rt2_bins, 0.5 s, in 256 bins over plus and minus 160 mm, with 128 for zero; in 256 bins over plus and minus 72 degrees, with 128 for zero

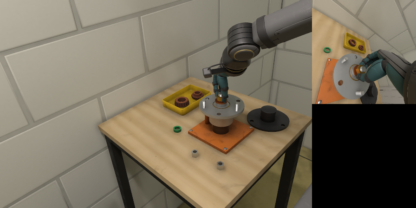R 447 41 132, 0 0 -100, 80 -60 0, 21, tips 10 22 104, 20 57 105, 4 55 105. Base. Camera 67 561 504, 69 -52 -51, -65 -75 -12

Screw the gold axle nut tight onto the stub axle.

0 127 128 128 128 128 201 146 129 123 128 128 132 128 129 135 128 128 128 128
